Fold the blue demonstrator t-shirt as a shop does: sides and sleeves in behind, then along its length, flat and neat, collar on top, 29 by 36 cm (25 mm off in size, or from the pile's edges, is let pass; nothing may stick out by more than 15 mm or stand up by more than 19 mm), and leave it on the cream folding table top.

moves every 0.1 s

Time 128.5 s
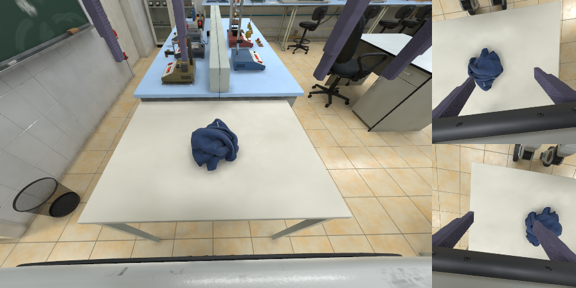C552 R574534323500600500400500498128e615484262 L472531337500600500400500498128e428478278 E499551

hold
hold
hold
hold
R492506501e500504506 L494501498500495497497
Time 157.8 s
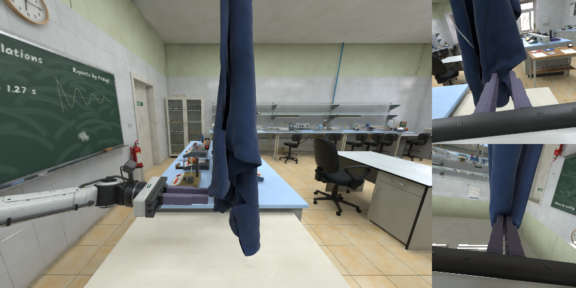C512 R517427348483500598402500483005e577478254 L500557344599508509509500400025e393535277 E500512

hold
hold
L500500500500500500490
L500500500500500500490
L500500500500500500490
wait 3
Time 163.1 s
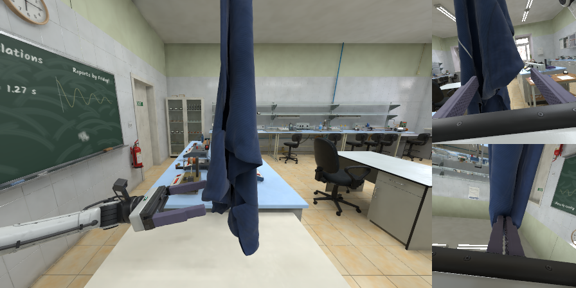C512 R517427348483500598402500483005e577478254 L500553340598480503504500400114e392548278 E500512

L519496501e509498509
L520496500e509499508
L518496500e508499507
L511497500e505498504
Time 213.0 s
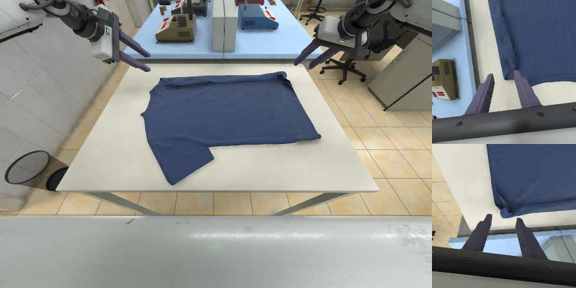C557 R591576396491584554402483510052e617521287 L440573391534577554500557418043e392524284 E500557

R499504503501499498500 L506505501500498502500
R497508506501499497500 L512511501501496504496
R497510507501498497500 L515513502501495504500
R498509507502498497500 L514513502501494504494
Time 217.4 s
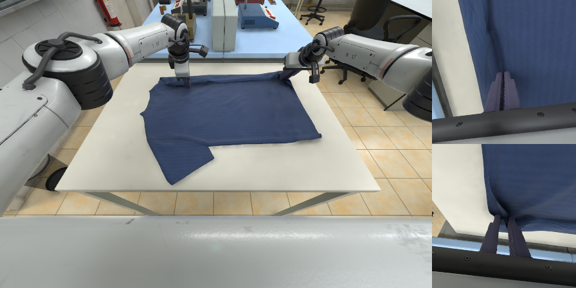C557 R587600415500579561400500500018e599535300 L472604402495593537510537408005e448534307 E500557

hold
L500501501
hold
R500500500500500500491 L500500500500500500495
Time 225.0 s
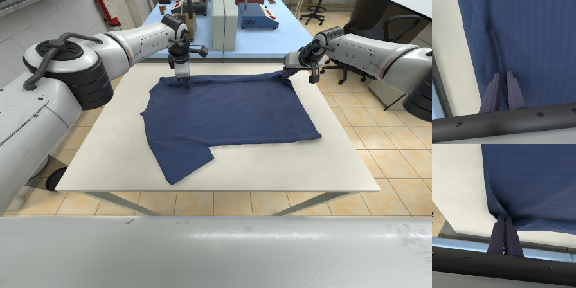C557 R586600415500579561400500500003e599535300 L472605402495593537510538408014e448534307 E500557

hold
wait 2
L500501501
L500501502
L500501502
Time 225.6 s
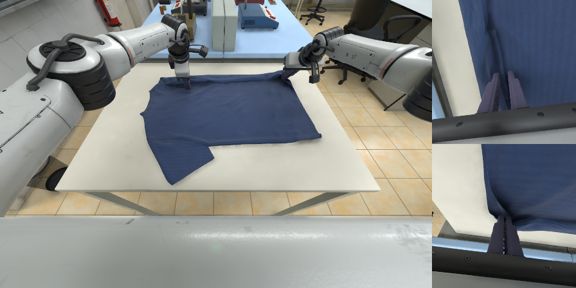C557 R586600415500579561400500500003e599535300 L472604402496593537510537408018e450534307 E500557

L500501503
hold
hold
hold
hold
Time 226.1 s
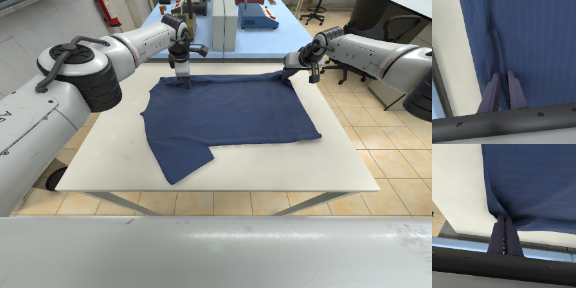C557 R586600415500579562400500500003e599535300 L472604403496593537510537408018e452535306 E500557

L500501502501500500500
L500500503502500500500
L500500503502500500500
L500500504502500500500
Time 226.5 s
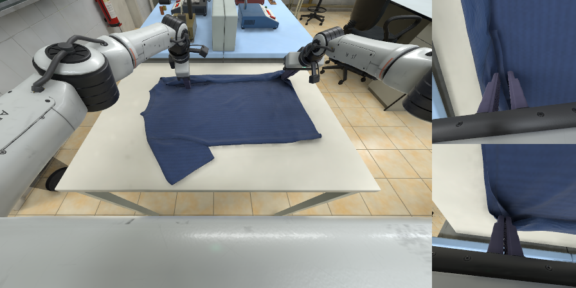C557 R586600415500579562400500500003e599535300 L472604403495592539510539409018e451535306 E500557

L500500504503500500500
hold
L499500501501500500500
L500500501501500500500
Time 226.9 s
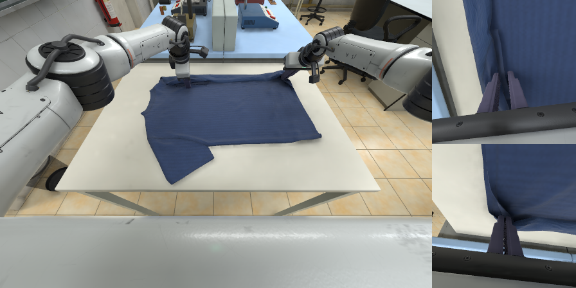C557 R587600415500579562400500500003e599535300 L472604404495591541510542410018e449534307 E500557

L500501501501500500496
L500501501
L500501501
L500501501
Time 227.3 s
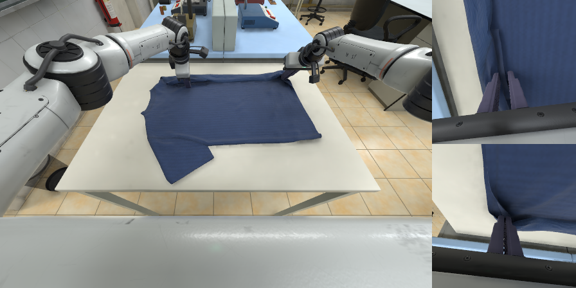C557 R587600415500579561400500500003e599535300 L472604405495591542510542410014e448534307 E500557

hold
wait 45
L500500500500500500496
L500501501
L500501501500500500496
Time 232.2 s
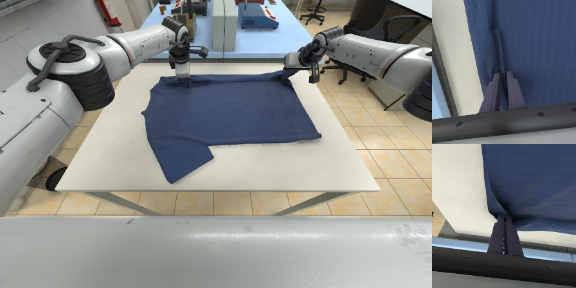C557 R587600415500579561400500500003e599535300 L472604405495591542510542410014e449534307 E500557

L500501500500500500505
hold
hold
L500500501500500500497
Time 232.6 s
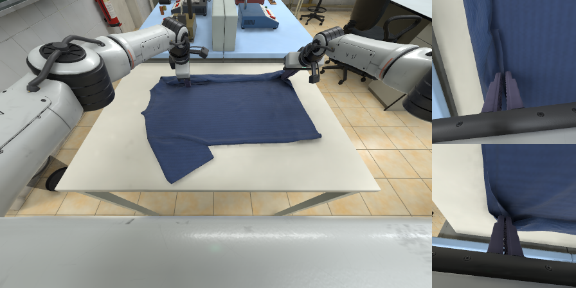C557 R586600415500579561400500500003e599535300 L472605405495591542510542410004e449535307 E500557

hold
L500501500500500500504
L500501500
L500501500500500500495
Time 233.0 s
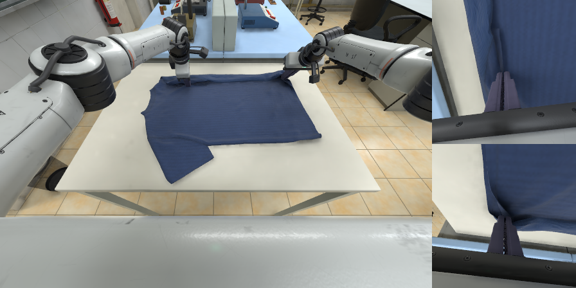C557 R586600415500579561400500500003e599535300 L472605405495591542510542410005e449535307 E500557

hold
hold
L500500501
hold
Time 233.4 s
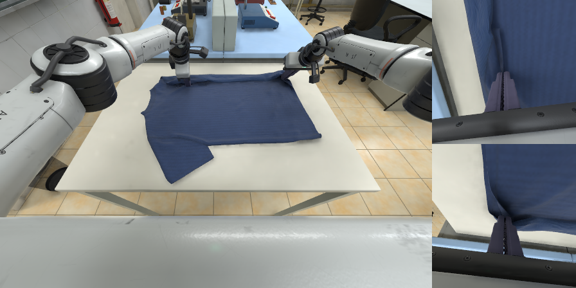C557 R587600415500579561400500500003e599535300 L472605405495591542510542410003e450535306 E500557

hold
L500501500
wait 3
R502498498 L501498497500499499500
R504496496 L501495493500498499500
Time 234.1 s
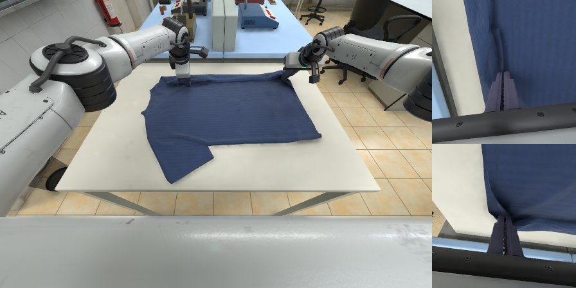C557 R587600414500579561400500500003e600535300 L472604405495591542511542410003e448534306 E500557

R505494495 L501493492500498499500
R505494495 L501494492500498499500
R505495495 L501494492500497499500
R505495495 L500493492500497499500
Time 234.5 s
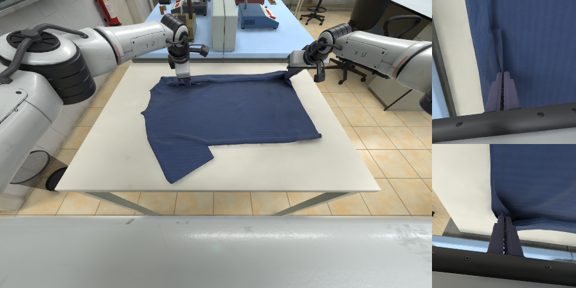C557 R589598412500579562400500500003e604533298 L472602401495590542515543411003e442530306 E500557

R504495495 L501493492500498499500
R504495495 L501494492500498498500
R505495495 L501494491500498498500
R505496495 L501494492499498499500
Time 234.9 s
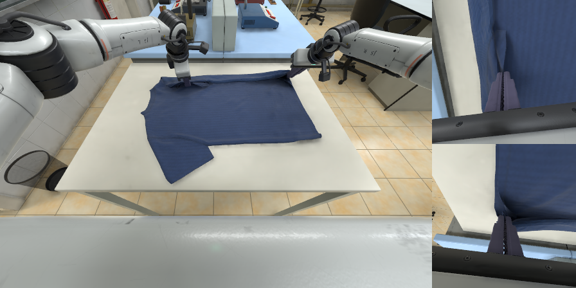C557 R591595410500579562400500500003e607531296 L473599397496590542519542411003e436527306 E500557

R503498497 L501496495499498500500
hold
R500500500 L500501500
hold
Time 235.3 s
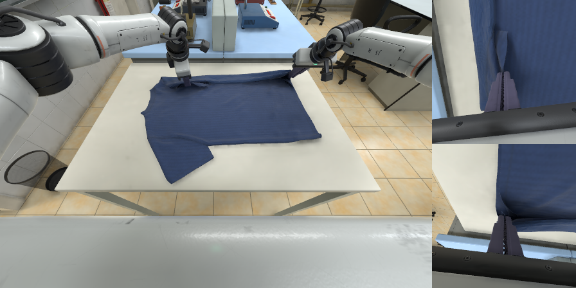C557 R592595409500579561400500500003e608531295 L473598396495591542520542411003e436526306 E500557

hold
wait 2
R502499499 L501497495501498500500
R504498497501500500500 L502494489502496500500
R505497496 L503493487502495500500
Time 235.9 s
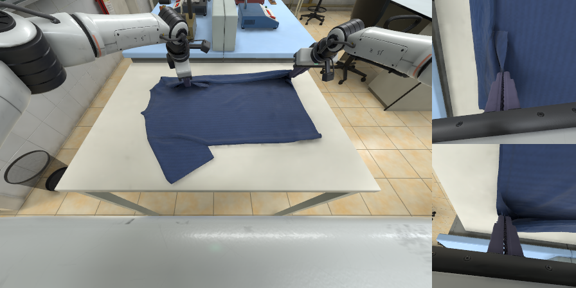C557 R592594409500579562400500500003e609530294 L474597394494590543523543413003e434524305 E500557

R504497497501500500500 L503494487501495500500e497488499
R504498497 L503496488500495501500
R504499496501500500500 L502495488501495501500
R504499497e505495495 L502496487501495501500
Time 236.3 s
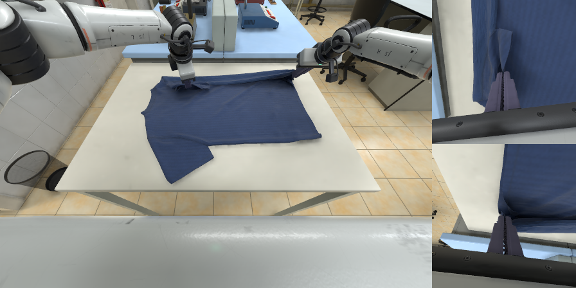C557 R594594407500578563400500500003e612530292 L475595388490589544529545415003e432520304 E500557

R503499497501500500500 L502496487501494500500
R504499496 L502497488501494500500
R503499496501500500500 L502497488501495501500
R502500496 L503500489501495501500
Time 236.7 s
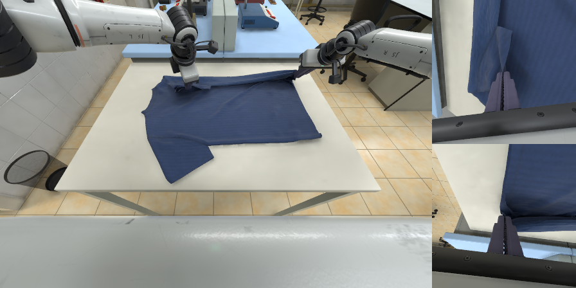C557 R596593406500577564400500500003e614528291 L476593383486588545535547419003e431516304 E500557

R502502495 L503503489501495501500
R502504495 L503504489502495501500
R501504495 L503504489502494501500
R500505495 L503505489501494500500
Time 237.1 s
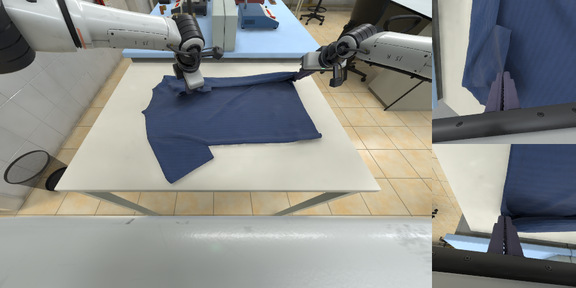C557 R596594403500577564400500500003e616528289 L477594378481587545541549423003e433515304 E500557

R501505495 L503506490501495500500
R501505495 L503507490502495501500
R501505494 L502507489502494501500
R501506494 L502507489502494501500
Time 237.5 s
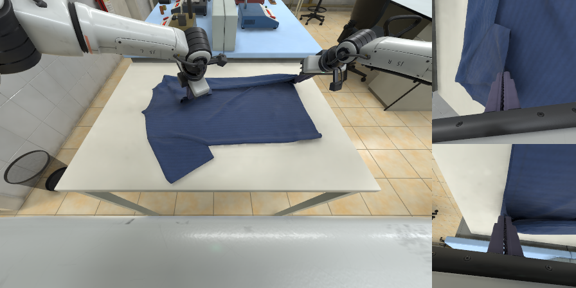C557 R597596401500577564400500500003e618528287 L478597374476586546547552428003e434516304 E500557

R501505495 L503507490501495501500
R500504497
L500501498500499500500
hold
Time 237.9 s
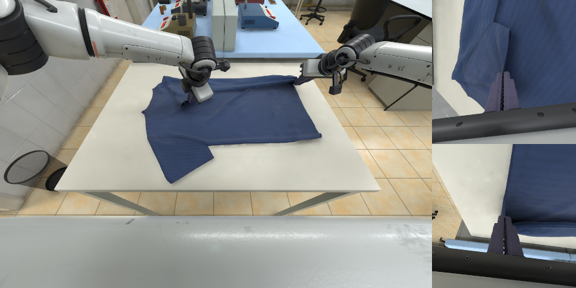C557 R597598400500577564400500500003e619529287 L479599371473585546550553431003e436516304 E500557

hold
hold
R500503499 L499503500
R500506498 L497506499
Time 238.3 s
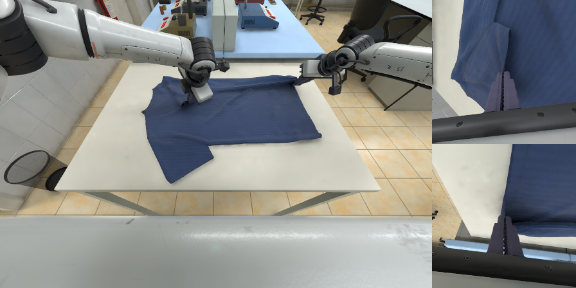C557 R597599399500577564400500500003e619529287 L479600371473585546550553431003e436516304 E500557

R500508497 L497507499
R500507497 L497506499
R500506498 L497505498
R500504499500500500510 L498504498500500500510
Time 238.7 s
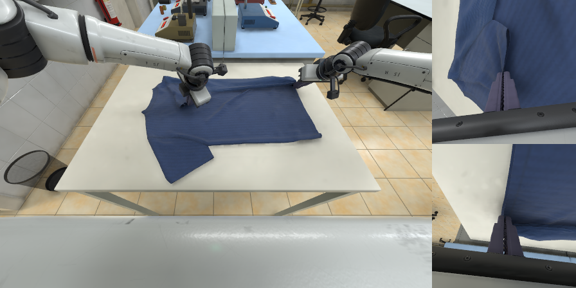C557 R597602398500577564400500500003e620530286 L477602370473585546550553431003e435517304 E500557

R500502499500500500506 L499502499500500500506
L500501500
hold
R500500500500500500504 L500500500500500500503
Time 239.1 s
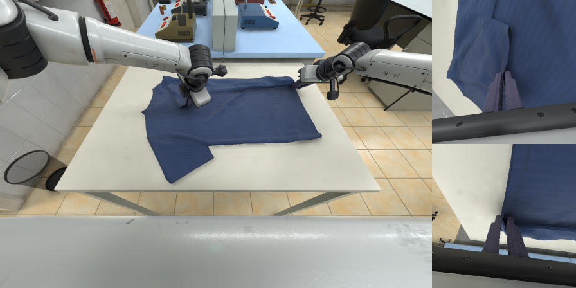C557 R597602398500577564400500500008e620530286 L477603370473585546550553431007e435518304 E500557

hold
hold
hold
hold
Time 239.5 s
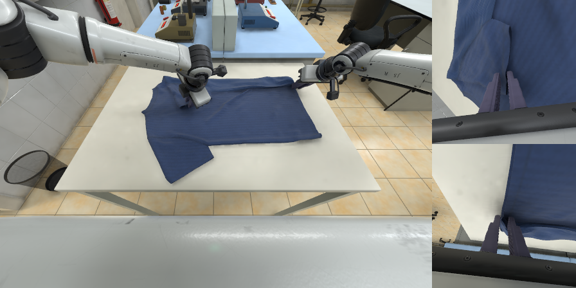C557 R597602398500577564400500500017e620530286 L477603370473585546550553431016e435518304 E500557

hold
R500500500500500500509 L500500500500500500508
hold
L501499500
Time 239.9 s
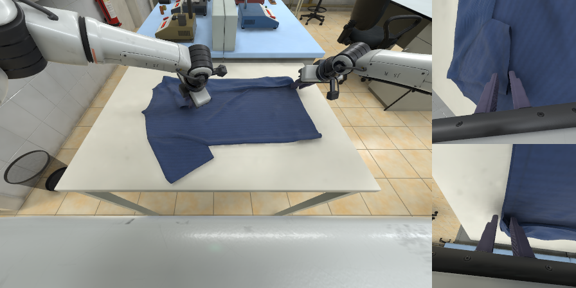C557 R597602398500577564400500500026e620530286 L477602370473585546550553431024e435518304 E500557

R500497497 L502497497
R501494493 L503495493
R502491491 L504494489
R501490490500500500503 L505493487500500500503
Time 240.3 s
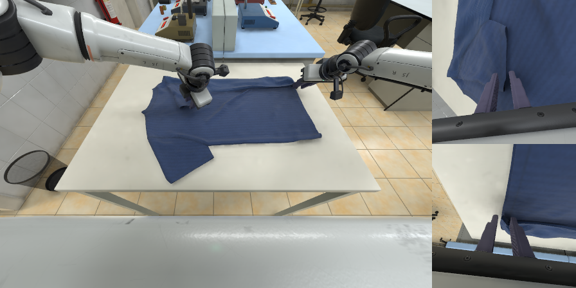C557 R597599395500576564400500500026e622529284 L479600367473585546550553431024e434516304 E500557

R501490490 L505491487
R501489490499500500504 L503490488499500500504
R501488490497501501500 L499489488497502499500
R500487490494503502500 L494486488494505498500
